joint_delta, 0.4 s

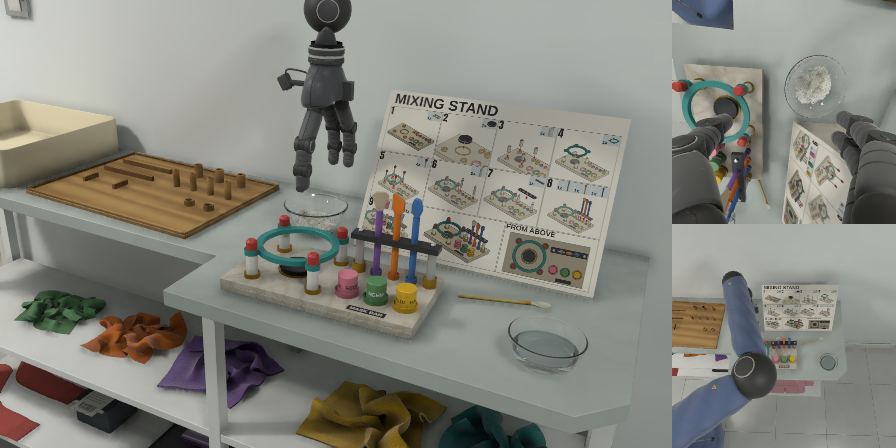R joints 107 38 -118 89 -73 14 115, 849 -310 155, -1 -1 -100, 91 42 -1, 136, tips 0 -80 177, 15 78 178, -15 78 179. Torso joints 743. Base. Camera 134 -1137 518, 62 68 -40, 75 -66 3

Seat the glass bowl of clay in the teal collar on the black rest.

R459434505436526498511501t500500500i500500500m500500500 B500500500
